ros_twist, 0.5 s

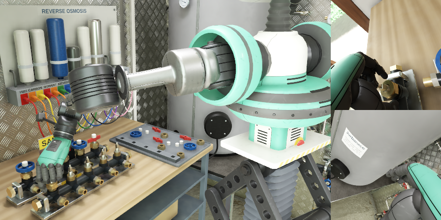R 264 -355 486, -1 0 -100, 88 -48 -1, 96, tips 15 -12 123, 21 106 124, 4 106 125, -13 107 122, -28 104 102. L 341 557 89, 1 0 -100, 59 -81 0, 29, tips 15 -17 124, 15 -77 126, 6 -43 75, -10 -40 66, -22 -40 59. Base. Camera -505 753 597, 77 -56 -32, -58 -81 1

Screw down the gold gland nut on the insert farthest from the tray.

right_twist: {linear: {x: 0.000, y: 0.000, z: 0.000}, angular: {x: 0.00, y: 0.00, z: 0.00}}
right_gripper: {position: 0.096}
right_thumb: {thumb_x: 0.000, thumb_y: 0.000, thumb_z: 0.000}
right_index: {index_x: 0.000, index_y: 0.000, index_z: 0.000}
right_middle: {middle_x: 0.000, middle_y: 0.000, middle_z: 0.000}
right_ring: {ring_x: 0.000, ring_y: 0.000, ring_z: 0.000}
right_little: {little_x: 0.000, little_y: 0.000, little_z: 0.000}
left_twist: {linear: {x: -0.001, y: -0.002, z: 0.000}, angular: {x: 0.00, y: 0.01, z: 0.70}}
left_gripper: {position: 0.029}
left_thumb: {thumb_x: 0.000, thumb_y: 0.000, thumb_z: 0.000}
left_index: {index_x: 0.000, index_y: 0.000, index_z: 0.000}
left_middle: {middle_x: 0.002, middle_y: 0.000, middle_z: -0.002}
left_ring: {ring_x: 0.000, ring_y: 0.000, ring_z: 0.000}
left_little: {little_x: 0.000, little_y: 0.000, little_z: 0.000}
cmd_vel: {linear: {x: 0.000, y: 0.000}, angular: {z: 0.000}}
